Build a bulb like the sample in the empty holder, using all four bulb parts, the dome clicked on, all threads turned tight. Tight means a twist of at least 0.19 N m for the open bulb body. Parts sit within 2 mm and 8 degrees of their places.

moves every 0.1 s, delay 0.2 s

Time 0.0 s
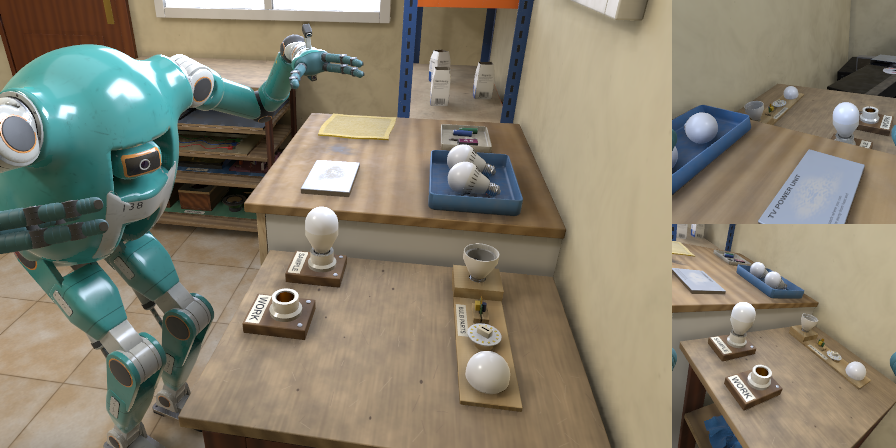C529 R427574375580507559558465426126t500425646i512574647m488574647e332541390 L496568528535507407407515466126t500575645i512426647m488426647e446613629

hold
B501499503
B503498512
B505496525
B508494538
B510492549
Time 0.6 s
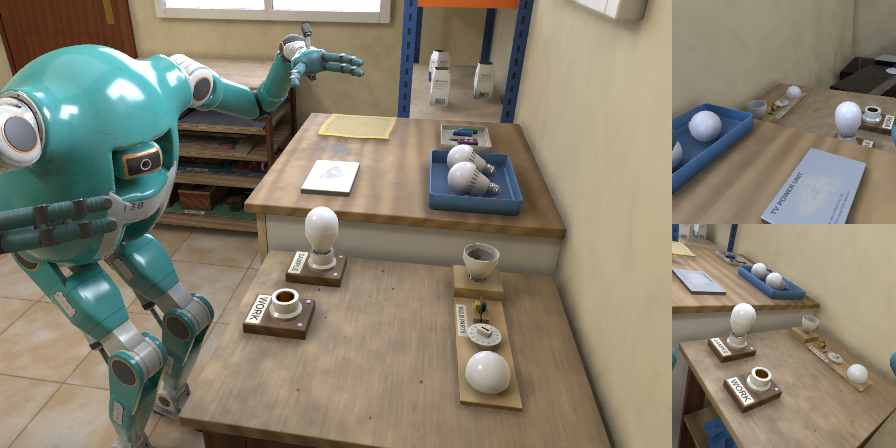C529 R431574376579507561559464428126t500425646i512574647m488574647e334541389 L496568530538507408408515464126t500575645i512426647m488426647e444613630

B512490558
B514489565
B516488571
B517487576
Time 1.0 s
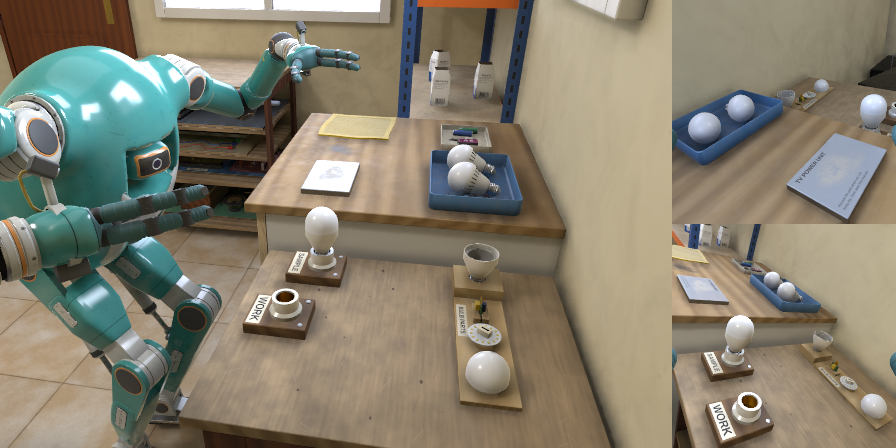C529 R455574382569507572570464438126t500425646i512574647m488574647e354541381 L496568544551507414415515450126t500575645i512426647m488426647e431613635

B517487578
B517488578
B516488575
B515488571
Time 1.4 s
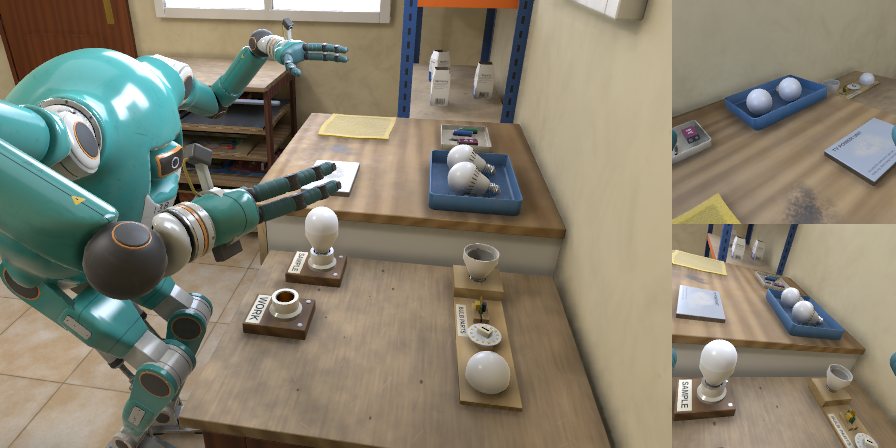C529 R488574397551507586582465455126t500425646i512574647m488574647e389541373 L491568564569507428428515432126t500575645i512426647m488426647e408613638

B514489564
B512491556
B510493546
B507494535
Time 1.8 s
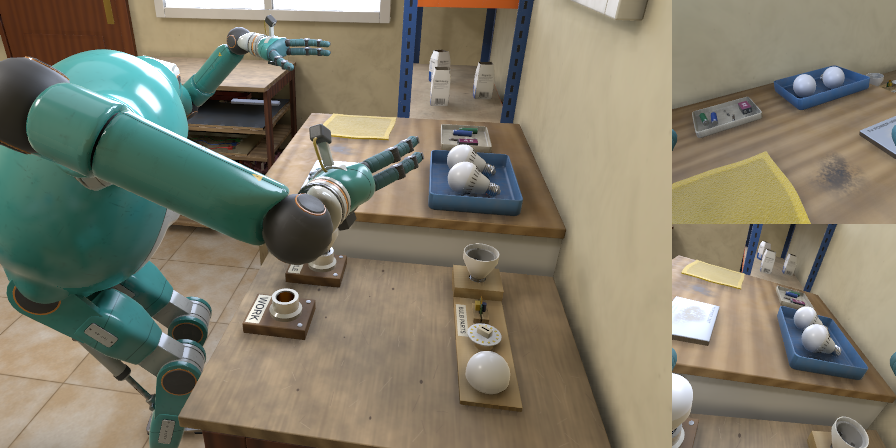C529 R514574417532507594589465473126t500425646i512574647m488574647e423541374 L483568581582507444443515419126t500575645i512426647m488426647e385613636

B505496523
B502498511
hold
hold
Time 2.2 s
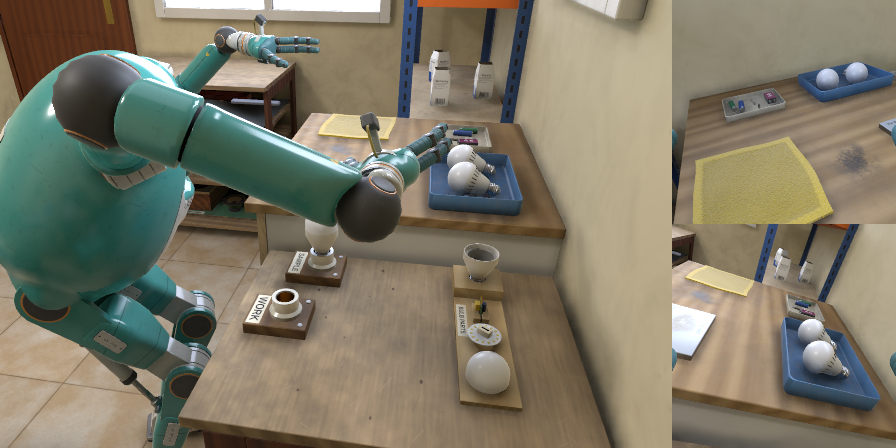C529 R524574428523507597592465481126t500425646i512574647m488574647e441541377 L478568589587507452451515414126t500575645i512426647m488426647e374613634

hold
hold
hold
hold
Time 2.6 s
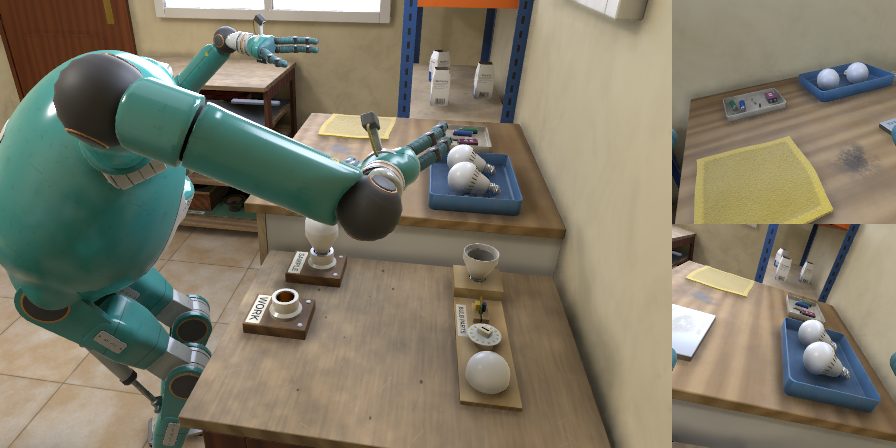C529 R524574428523507597592465481126t500425646i512574647m488574647e441541377 L478568589587507452451515414126t500575645i512426647m488426647e373613634

R501501500496500493500t500502500i500498500m500498500
R503502500492499484500t500511500i500489500m500489500
R506504501485497470500t500512500i500488500m500488500
R509506502479494459500t500511499i500489499m500489499
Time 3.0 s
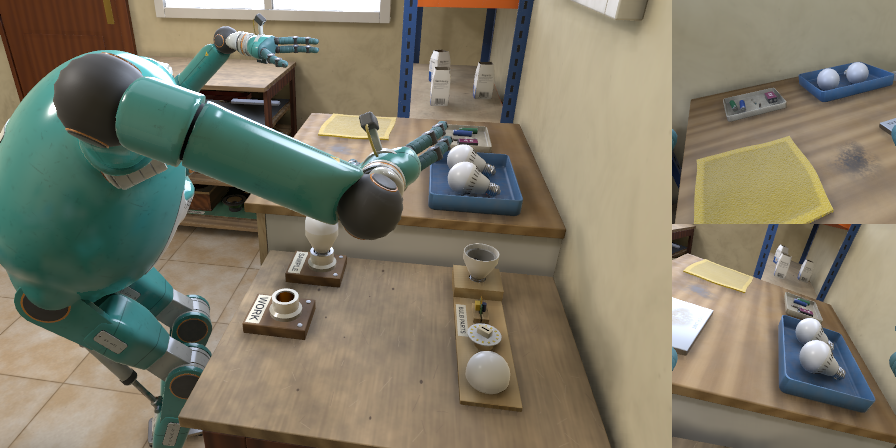C529 R524574428524510597589457483126t500426646i512572647m488572647e441541377 L478568589587507452451515414126t500575645i512426647m488426647e374613634

R510507502475492453500t500508499i500490499m500490499
R511508501474490452500t500506500i500489500m500489500
R511508501473487451500t500506500i500489500m500489500
R511508502473484452500t500506500i500494500m500494500
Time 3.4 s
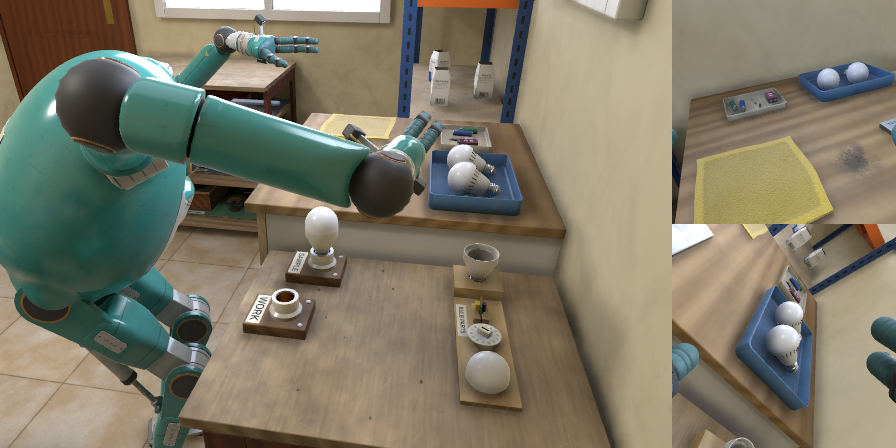C529 R528577428525525594549413511100t500440645i512557646m488557646e442542377 L478568589587507452451515414126t500575645i512426647m488426647e373613634

R511508502473481453500t500507500i500496500m500496500
R511508502473479455500t500500501i500498500m500498500
R511508502472477456500t500505501i500491500m500491500
R511508501472475457500t500503500i500499500m500499500
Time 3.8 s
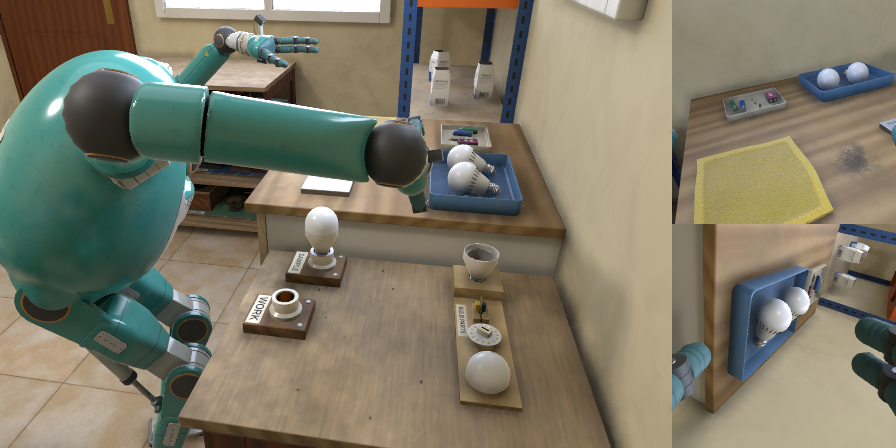C529 R533581429526544586476417550085t500447646i512549647m488549647e443545376 L478568589587507452451515414126t500575645i512426647m488426647e373613634

R510509501472472459500t500503499i500499500m500499500
R510509502472470460500t500502499i500503500m500503500
R511509502472468462500i500502500m500502500
R511509502472466464500
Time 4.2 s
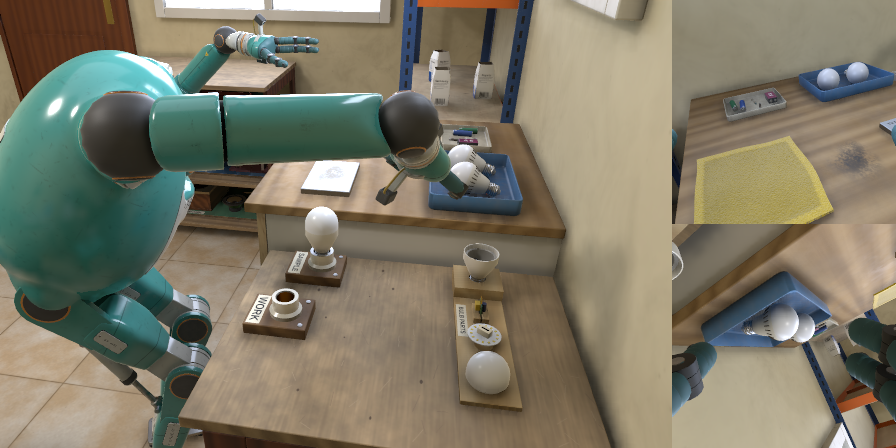C529 R538585429527561574418474551079t500450646i512546647m488546647e447550375 L478568589587507452451515414126t500575645i512426647m488426647e374613634

R511509502472464466500
R511509502471463468500e521519505
R512510502471461470500e523518508
R512510502471459472500e523515510
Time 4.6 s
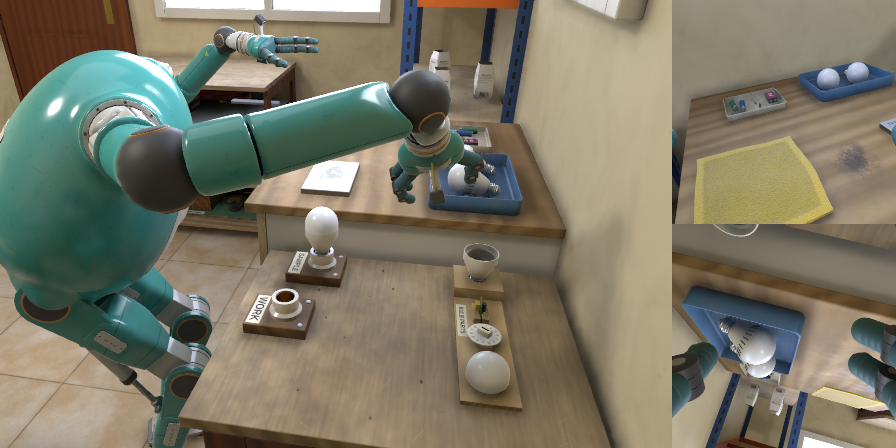C529 R542589430527575560406534500079t500451645i512547647m488547647e454559375 L478568589587507452451515414126t500575645i512426647m488426647e374613634

R513512502471458475500
R513510502472457477500
R513512503472455479500
R513512503471454481500
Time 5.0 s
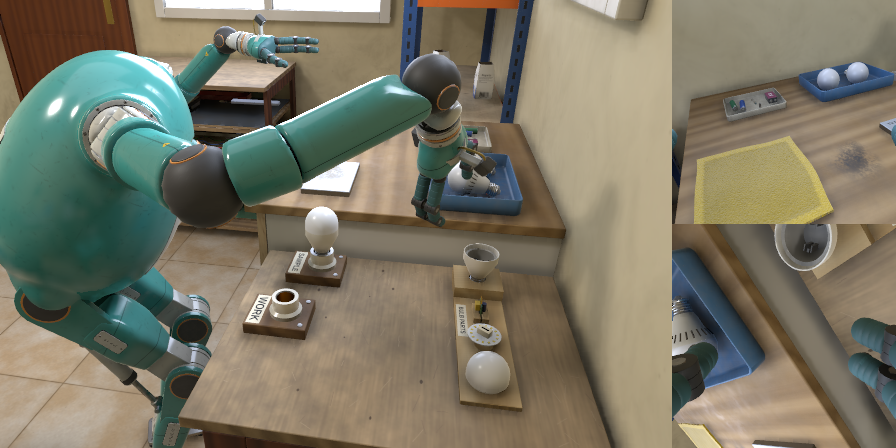C529 R548594430528586542446550433079t500451645i512547647m488547647e464566379 L478568589587507452451515414126t500575645i512426647m488426647e374613634

R514513503471453484500
R514514503471452487500
R515516503472452490500
R515517503472452492500
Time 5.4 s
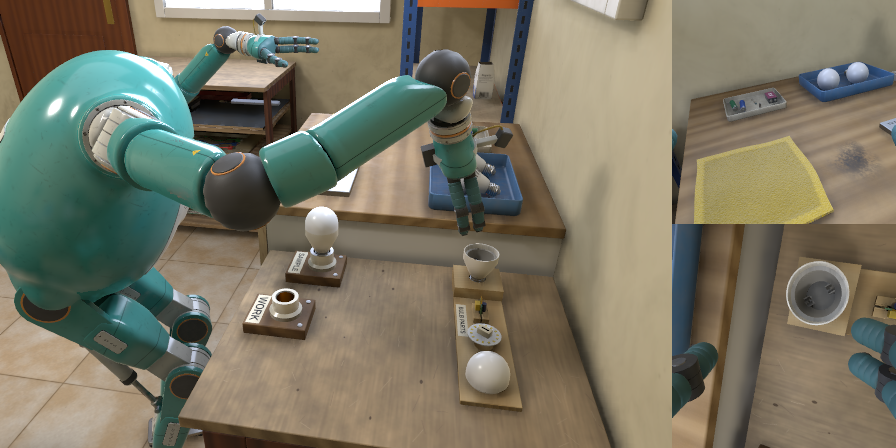C529 R554599431528593523516519403079t500451645i512547647m488547647e474571386 L478568589587507452451515414126t500575645i512426647m488426647e374613634

R514518502474454494500
R512518502477459497500
R508515501483470499500
R505511501489481500500
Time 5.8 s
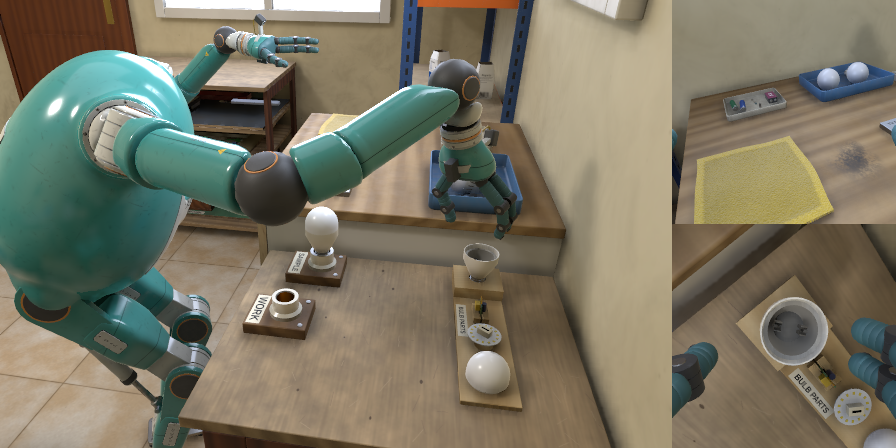C529 R560607432527596504575482436079t500451645i512547647m488548647e481573393 L478568589587507452451515414126t500575645i512426647m488426647e374613634

R502505500495491500500
hold
hold
hold
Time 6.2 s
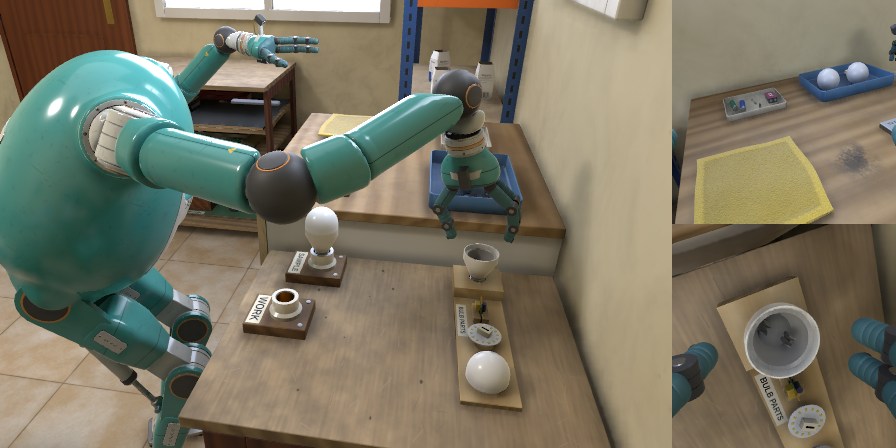C529 R562610432527596497588475459079t500451645i512547647m488548647e484574396 L478568589587507452451515414126t500575645i512426647m488426647e374613634

R502504497501500503500t500504500i500496500m500496500
R504509495501500507500t500505500i500495500m500495500
R505514494501500514500t500505500i500495500m500495500
R505516495501500519500i500495500m500495500
R503515498501500516500t500504500i500495500m500495500
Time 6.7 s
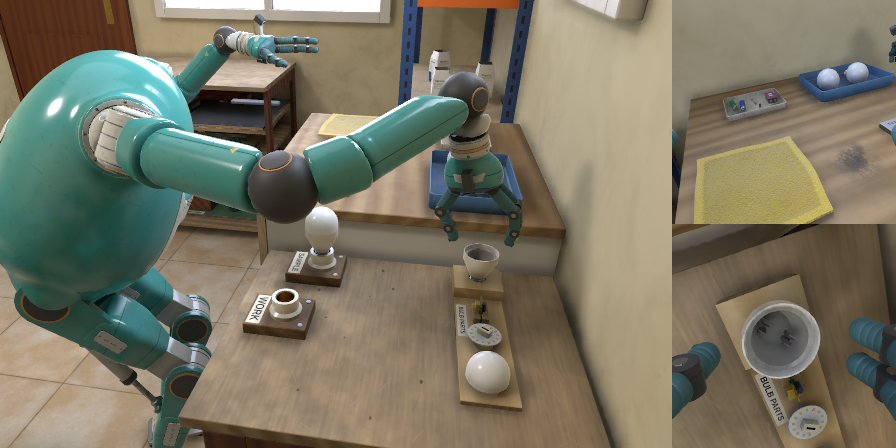C529 R562612431522597498589479459074t500454645i512545647m488545647e485575398 L478568589587507452451515414126t500575645i512426647m488426647e374613634

R500512500501500509500t500504500i500495500m500495500
R499508499t500505500i500495500m500495500
R500505499t500505500i500495500m500495500
Rt500505500i500495500m500495500
